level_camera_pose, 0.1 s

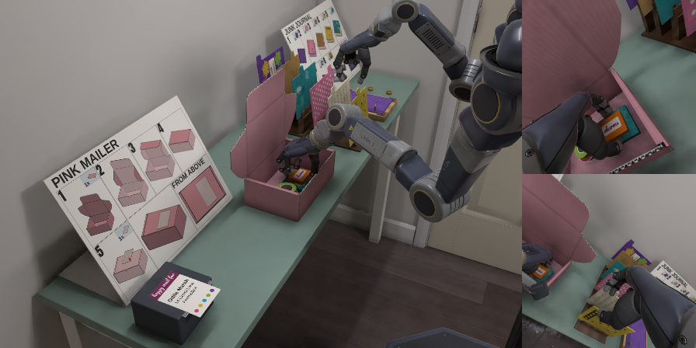R 242 571 1327, 0 100 0, -88 0 47, 32, tips 15 22 124, 24 70 125, 6 69 125, -10 41 66, -21 39 59. L 99 785 1177, -2 100 1, 88 2 -48, 55, tips 15 -12 124, 24 -83 125, 6 -81 125, -10 -41 61, -22 -40 55. Base. Camera 815, 0 56 83, 100 1 0
R561643582500600500412500547032t500500500i500500500m500500500r500500500l500500500 L525696544498600501588502452055t500500500i500500500m500500500r500500500l500500500 B500500500

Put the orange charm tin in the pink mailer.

R561643582500600500412500547027t500505499i500498500m500497499r500500499 L525695544498600501588502452054i500501500r500500502l501502503
